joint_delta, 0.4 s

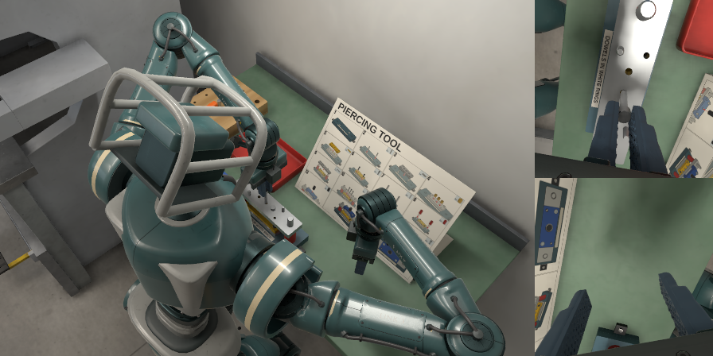R joints 110 71 -107 139 -85 86 -47, 302 -250 153, 1 0 -100, -92 -40 0, 66. L joints 121 20 -113 128 -73 65 1, 294 45 158, 1 0 -100, 99 -11 1, 12. Torso joints 418. Base. Camera -225 -448 1160, 44 41 -80, 66 -75 -2

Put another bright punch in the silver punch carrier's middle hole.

L492496492501486493507488 B500500500
